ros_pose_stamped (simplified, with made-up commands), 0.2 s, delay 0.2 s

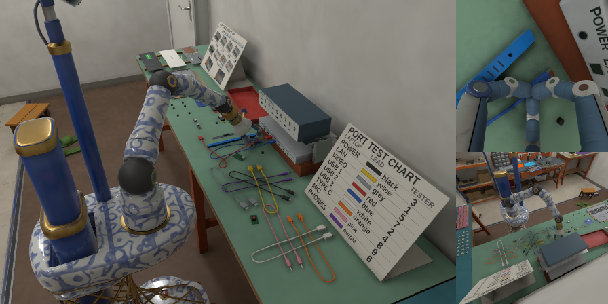R 601 346 805, 54 -6 -84, 32 -91 27, 2, tips 0 -8 133, 7 4 131, -9 6 132. Base. Camera 26 -916 1722, 27 77 -57, 94 -35 -3
pose: {position: {x: 0.6007, y: 0.3465, z: 0.8048}, orientation: {x: 0.938, y: 0.197, z: 0.270, w: 0.090}}
gripper: {position: 0.0017}
thumb: {thumb_x: 0.0000, thumb_y: -0.0081, thumb_z: 0.1325}
index: {index_x: 0.0066, index_y: 0.0039, index_z: 0.1308}
middle: {middle_x: -0.0086, middle_y: 0.0065, middle_z: 0.1324}
base: {forward: 0.0000, left: 0.0000, turn_left: 0.000}

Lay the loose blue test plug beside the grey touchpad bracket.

pose: {position: {x: 0.6007, y: 0.3467, z: 0.8117}, orientation: {x: 0.938, y: 0.197, z: 0.270, w: 0.089}}
gripper: {position: 0.0000}
thumb: {thumb_x: 0.0000, thumb_y: -0.0035, thumb_z: 0.1290}
index: {index_x: 0.0020, index_y: 0.0014, index_z: 0.1282}
middle: {middle_x: -0.0020, middle_y: 0.0010, middle_z: 0.1269}
base: {forward: 0.0000, left: -0.0001, turn_left: 0.000}
